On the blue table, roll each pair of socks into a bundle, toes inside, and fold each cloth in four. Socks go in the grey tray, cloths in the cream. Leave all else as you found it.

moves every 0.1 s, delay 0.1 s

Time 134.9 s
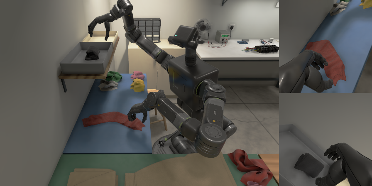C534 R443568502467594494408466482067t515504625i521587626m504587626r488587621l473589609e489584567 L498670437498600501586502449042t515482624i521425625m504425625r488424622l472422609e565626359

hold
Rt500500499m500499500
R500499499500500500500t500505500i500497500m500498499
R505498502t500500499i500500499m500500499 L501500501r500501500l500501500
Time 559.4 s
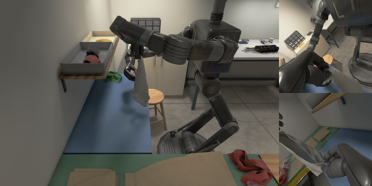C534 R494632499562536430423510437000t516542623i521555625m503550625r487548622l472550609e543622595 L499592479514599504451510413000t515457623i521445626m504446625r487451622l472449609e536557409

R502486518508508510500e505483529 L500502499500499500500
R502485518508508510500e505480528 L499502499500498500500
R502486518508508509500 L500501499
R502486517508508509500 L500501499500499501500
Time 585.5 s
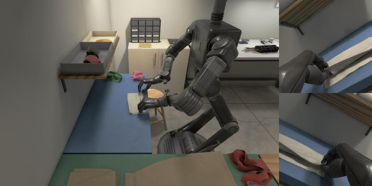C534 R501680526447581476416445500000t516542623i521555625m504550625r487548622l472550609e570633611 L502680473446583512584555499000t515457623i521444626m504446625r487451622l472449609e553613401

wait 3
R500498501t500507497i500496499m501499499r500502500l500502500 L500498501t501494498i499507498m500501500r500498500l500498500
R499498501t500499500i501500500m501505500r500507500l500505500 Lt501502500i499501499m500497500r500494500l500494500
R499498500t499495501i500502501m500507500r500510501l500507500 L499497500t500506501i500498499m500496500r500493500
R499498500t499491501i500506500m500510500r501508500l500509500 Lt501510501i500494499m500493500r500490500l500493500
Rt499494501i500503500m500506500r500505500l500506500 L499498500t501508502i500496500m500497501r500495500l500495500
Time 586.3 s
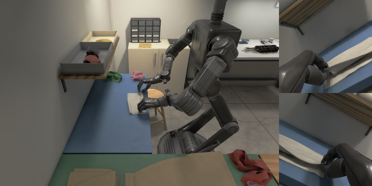C534 R501680527447581476416445500000t516540623i521556625m504554625r487554622l473554609e570633611 L502680473446583512584555499000t515459623i521444625m504444625r487446621l472444609e553612400

R499498500t500493500i500506500m500506500r500506499l500508500 Lt500507501i500494501m500495501r500493500l500493500
Rt500497500i500502500m500503500l500505500 L500498500t500503500i500497500r500496500
R499498500t500495500i500505500m500505500r500506500l500506500 L500497500t500504500i500496500m500495500r500495500l500494500
R501497500l500504500
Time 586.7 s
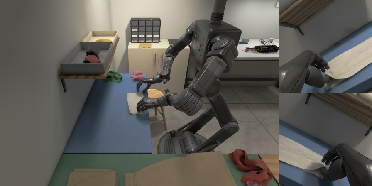C534 R501679526447581476416445500014t515532624i521562625m504562625r487561621l472563609e569633611 L502679473446583512584555499015t515468625i521438625m504438626r487438621l472437609e553612400

R506497500 L506497500
R512497501e503499503 L512496500t500501500
R516496500e504499504 L516496500
R517496500e505500503 L516497501
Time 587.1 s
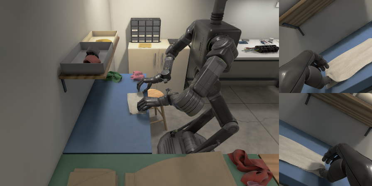C534 R503678527447581476416445500021t515529624i521565625m504565625r487565622l472567609e570633612 L504678473446583512584555499020t515471625i521436625m504435625r487435621l472433609e554612399

R516496500 L516497501
R514497500 L514496500e502501499
R509498500 L508497500
L502499500
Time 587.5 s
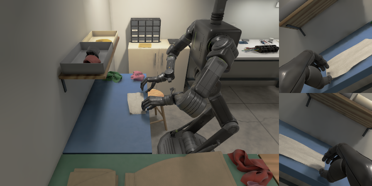C534 R510677527447581476416445500021t515529624i521565625m504565625r487565622l472567609e573633614 L511677473446583512584555499020t515471625i521436625m504435625r487435621l472433609e555613398

hold
hold
hold
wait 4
R498496495502494498500t500499500i500501500r500501500l500501500 L499496494500503498500
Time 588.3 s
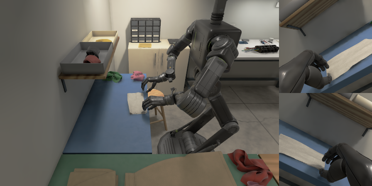C534 R511677527447581476416445500021t515529624i521565625m504565625r487565622l472567609e573633614 L511677473446583512584555499020t515471625i521436625m504435625r487435621l472433609e555613398

R495493490504487496500t500498500i500502500m500501500r500502500l500502500 L500493488500507496500i500499500
R494491487505484495500 L500491485500509495500
R495491487505484495500t500498500m500502500r500502500l500502500 L500491484499510495500
R495491488504485495500 L501492485499509495500
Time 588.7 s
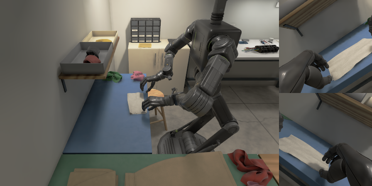C534 R509674522457586472415451482024t515528624i521566625m504566625r487567622l472569609e568629616 L511674468452586517586550491021t515471625i521435625m504435625r487435621l472433609e558606392

R495491488504485495500t500498500i500502500m500502500r500502500e477479503 L501492485500509495500t500501500r500499500l500499500
R495491488504484495500l500501500 L500491485500509494500
R494491488505484495500t501498500m500502500r500502500l500502500 L500492485500509494500e521480483
R495492488505485495500 L500492486500509495500
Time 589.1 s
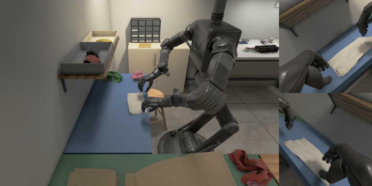C534 R507671516470590469419459459027t514526624i521568625m504568625r487569622l472570609e559620617 L512671462462590522588543478022t515472625i521435625m504435625r487434622l472432609e565595383

R495491487504485495500t500498500i500502500m500502500r500502500l500502500 L500492485499509495500m500499500
R495491487504484495500r500501500 L500491485499509495500
R494492486504484495500r500501500l500501500 L500491486500509495500
R494496483505485497500t500499500 L498493487500508496500
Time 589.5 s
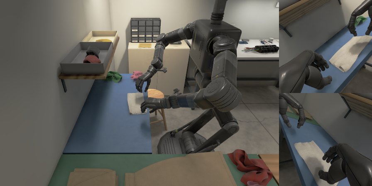C534 R506668511484594470428468438031t515524624i521570625m504570625r487570622l472572609e548609615 L512668455472592526587536466022t515472625i521435625m504434625r487434622l472432609e573587378

R494500480506485499500m500501500r500501500l500501500 L495495488499507497500
R493503478506484500500 L493495488499507497500
R493503478506484500500t500499500i500501500l500501500 L492495489499507497500
R493503478506484500500 L492495489499507497500
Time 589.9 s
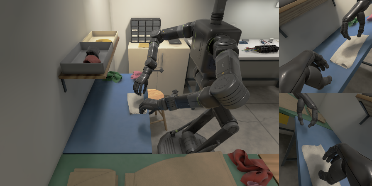C534 R503669502492597476444475421032t515523624i521570625m504571625r487571622l472573609e535598606 L510666450480594528584531456022t515472625i521435625m504434626r487434622l472432609e577583375

R494502478505484500500t500499500m500501500r500501500l500501500 L493494489499507497500
R494502478505484500500 L494494489499506497500
R494503478506484500500t500499500i500501500l500501500 L494494489499506497500
R493503478506484500500 L493495490499507497500
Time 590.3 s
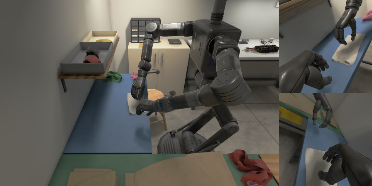C534 R500671492497598483466483408034t515523624i521571625m504572625r487572622l472574609e524583588 L507664445487595528581527448022t515472625i521435625m504434626r487434622l472432609e577579375

R493502478506485500500t500499500m500501500r500501500l500501500 L493495489499507497500
R493502478505485501500e499476437 L493495489499507498500
R494502478505484501500t500499500i500501500l500501500e503493450 L494494489499507498500
R495502478506484500500e505507462 L494494490499507497500
